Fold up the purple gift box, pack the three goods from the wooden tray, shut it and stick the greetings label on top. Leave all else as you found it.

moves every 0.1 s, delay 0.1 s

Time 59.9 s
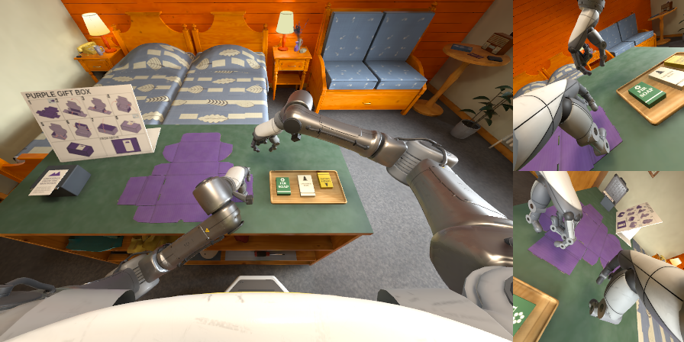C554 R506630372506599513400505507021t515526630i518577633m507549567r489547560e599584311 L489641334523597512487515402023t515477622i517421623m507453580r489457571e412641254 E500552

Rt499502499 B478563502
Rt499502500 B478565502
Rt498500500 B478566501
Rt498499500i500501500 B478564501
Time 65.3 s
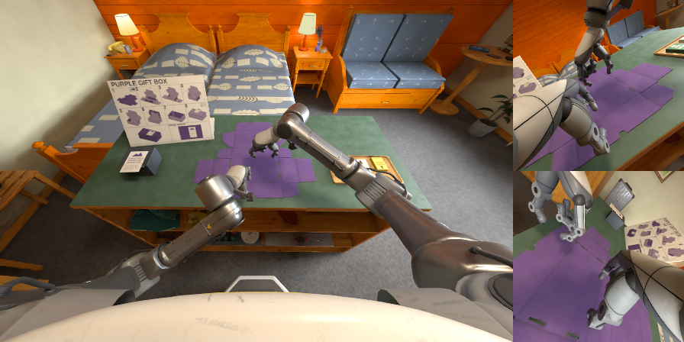C553 R505640375505599513400505507042t512510631i516591632m507547580r490544571e586609306 L490642338523597512487515402023t515477622i517421623m507453580r489457571e413641259 E500552

hold
hold
R499512498 L499509497
R498525498 L499518496
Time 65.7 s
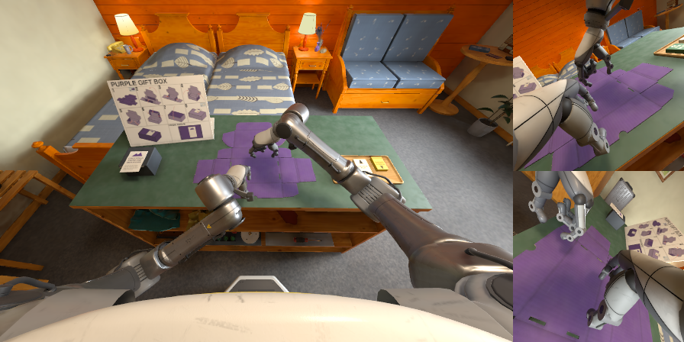C553 R505640375506599513400505507042t512510631i516591632m507547580r490544571e584612305 L490641338523597512487516402023t515477622i517421623m507453580r489457571e413641259 E500552

R498532497 L499523496500499500500
R499531498 L500522496
R500527498 L500521496
R499520498 L500519496
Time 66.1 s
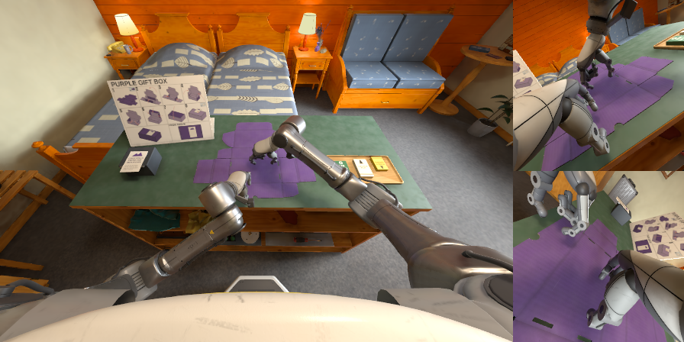C553 R505652374506599513400505507042t512510631i516591632m507547580r490544571e583616302 L490650337522597512488515402023t515477622i517421623m507453580r489457571e412643254 E500552

R498516498 L499512497
R499519498
R501519498i500503502
Ri501505503
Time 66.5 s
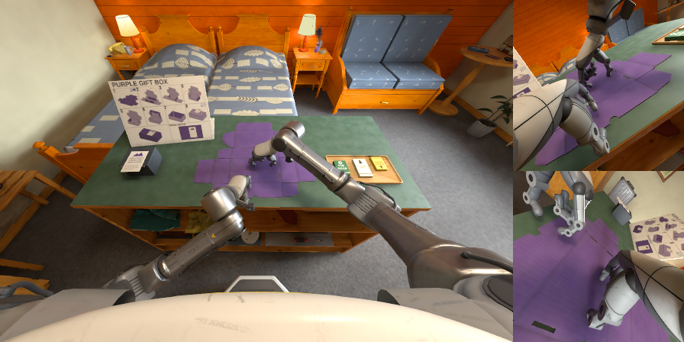C553 R504655376504599515400503507041t512510631i515588630m507547580r490544571e582618302 L490654337522597513488516402023t515477622i517421623m507453580r489457571e412643252 E500552

L499502502
Rt500501500i502506504
Ri502507504
Ri502508504
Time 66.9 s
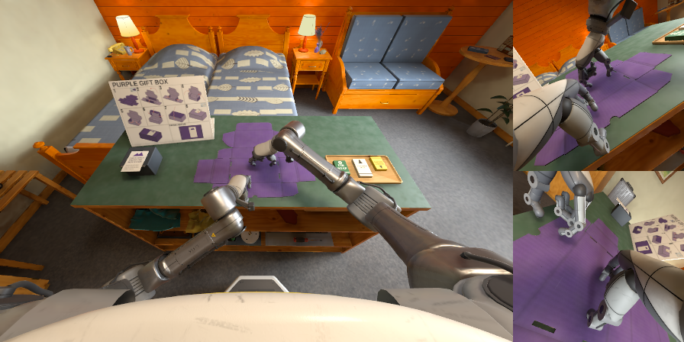C553 R504655376503599515400502506041t512510631i515587630m507547580r490544571e582618302 L490654338522597513488516402023t515477622i517421623m507453580r489457571e412643253 E500552

Rt500501499i503509503 L499501501
Ri503510503 L498501503
Ri503511503 L497501503
hold
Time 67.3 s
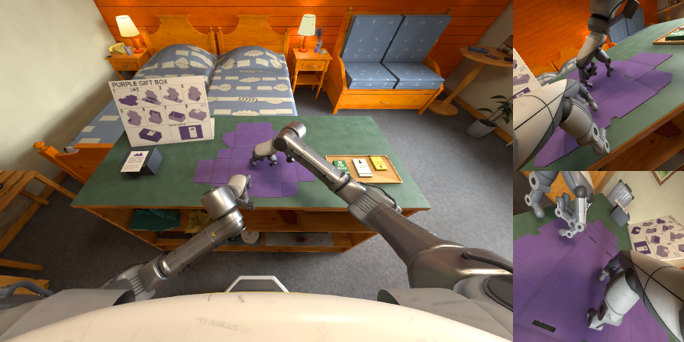C553 R504655376501599515400500506039t513511630i516588631m507547580r490544571e582618302 L489654338522597513488516402023t515477622i517421623m507453580r489457571e411643253 E500552

Rt500499501i503512503
Ri503513502
hold
R500519498i502514502 L499505500
L499509500
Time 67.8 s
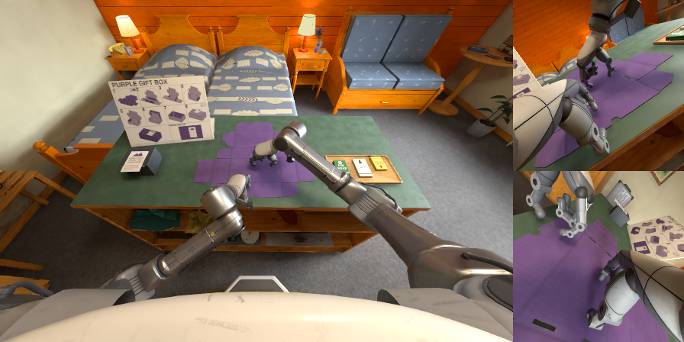C553 R504655376501599515400500507041t512510631i517588632m507547580r490544571e582618301 L489654338522597513488516402023t515477622i517421623m507453580r489457571e411643253 E500552

Ri502515501 L499509502
L498507505
Ri502516501 L498504508
Ri502516501 L499502509e501496516
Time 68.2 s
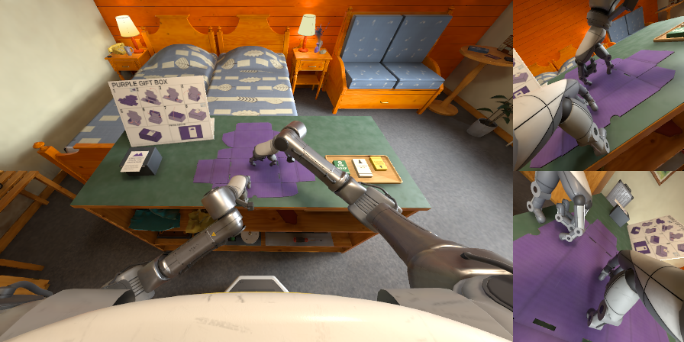C553 R504655376501599515400500507041t512510631i517589632m507547580r490544571e582618302 L489657339522597513488515402023t515477622i517421623m507453580r489457571e411643252 E500552

L499502507e501496514
Ri502516501 Le502497511
Ri502517501 L498502502
L498502502t501496500
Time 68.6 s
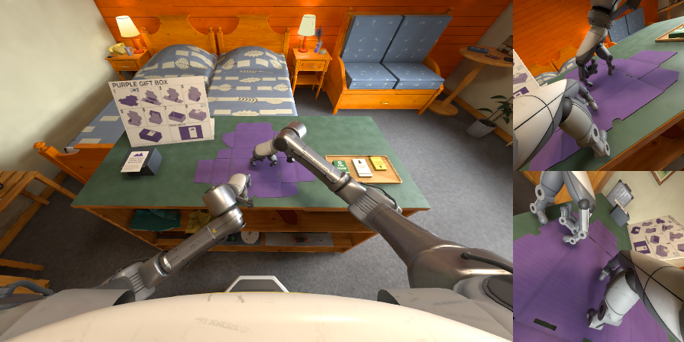C553 R504655376501599515400500507041t512510631i516589632m507547580r490544571e582618302 L489657341522597513488515402027t515480622i517421623m507453580r489457571e411643255 E500552

Ri502517500 L498501502t501495500
Ri502518500 L498500502501500500500
L498499502t501494499
L498499501502500500500t501493498
L498498501502500499500t502492498
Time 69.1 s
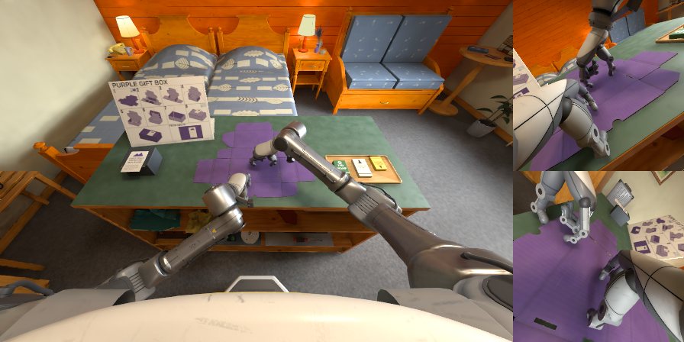C553 R504655376501599515400500507041t512511631i516590631m507547580r490544571e582618302 L489656342522597513488516402028t514481623i517421623m507453580r489457571e411643255 E500552

Ri502518501 L498497501502500499500
L498497502503500500500t502491498
Ri502519500 L498497502504500500500
L498496502505500499500t502490498
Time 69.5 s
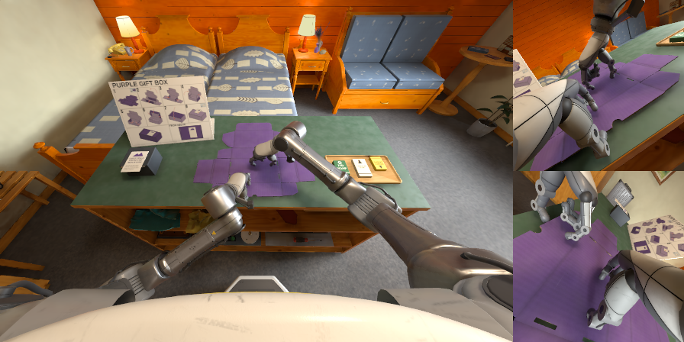C553 R504655376501599515400500507041t512511631i516590632m507547580r490544571e582618302 L489655341523596517489520403027t515481623i517421623m507453580r489457571e410643253 E500552

L498496502506500499500t502489498
L498496502506500499500
L499496502506501499500t502488498
Ri503518501 L499496503506501499500
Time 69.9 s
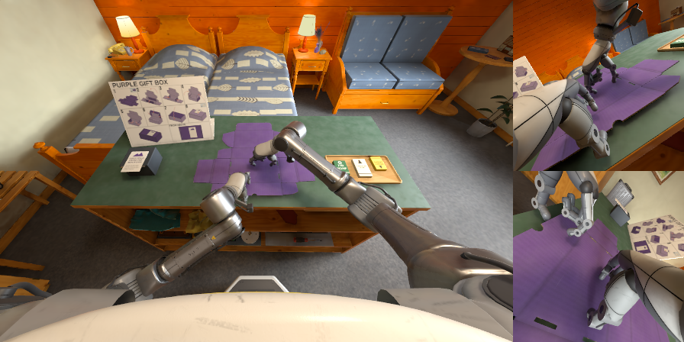C553 R505655377502599515400501507041t512511631i516591631m507547580r490544571e582618302 L489652342524594524489527404027t515480623i517421623m507453580r489457571e410644251 E500552

Rt500499499 L498496503506500499500t502487497
L498495503506500499500t503486497
L498495503507500499500
Rt500500501 L498497502506500499500t500503501
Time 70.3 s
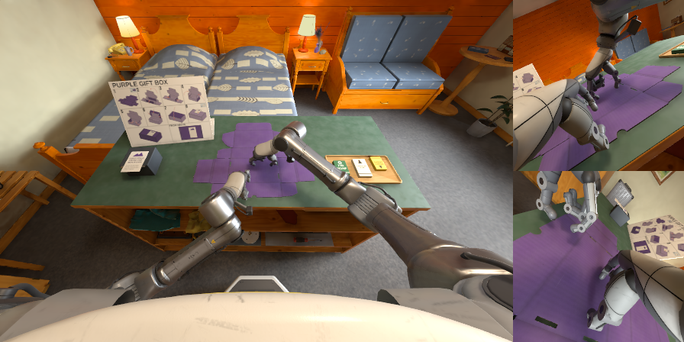C553 R504655376501599515400500507043t512510630i516592631m507547580r490544571e582618302 L489649342525591532489535407016t517469620i517421623m507453580r489457571e410644248 E500552

Ri502516501 L498497501506500499500t499509502e499499504
L499496501505500500500
L499497501504500500500
Ri502515501 L499497502503499500500
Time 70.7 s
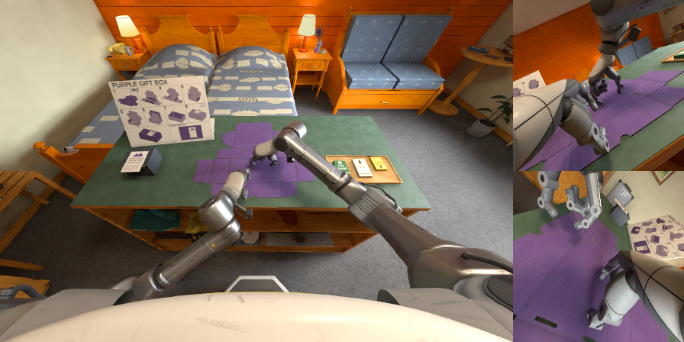C553 R504655376501599515400500507042t512510631i516592632m507547580r490544571e582618301 L489647343525589539489543410022t515476622i517421623m507453580r489457571e409644246 E500552

L498498502503499501500t500501500
Rt500501499 L499500497502499503500
L499504490499498505500
Ri502515501 L499511485
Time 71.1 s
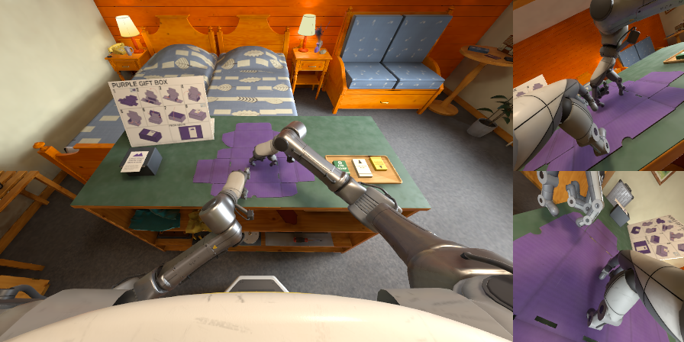C553 R504655376501599515400500507042t512511630i516592632m507547580r490544571e582618301 L489646342522588542489545412024t515477622i517421623m507453580r489457571e410644245 E500552

L500519483
L499522489
Ri502514501 L498519497
L498513505e501500511
